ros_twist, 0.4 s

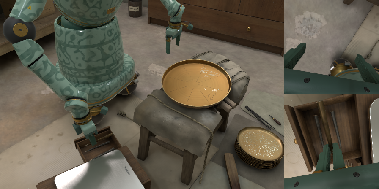R 348 -407 228, 14 8 -99, 89 -45 9, 8. L 346 295 349, 0 0 -100, 0 -100 0, 110. Camera 874 -867 991, -42 67 -61, 84 54 0

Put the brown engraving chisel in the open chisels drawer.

right_twist: {linear: {x: 0.000, y: -0.001, z: -0.016}, angular: {x: 0.00, y: 0.00, z: 0.00}}
right_gripper: {position: 0.000}
left_twist: {linear: {x: 0.000, y: 0.000, z: 0.000}, angular: {x: 0.00, y: 0.00, z: 0.00}}
left_gripper: {position: 0.110}
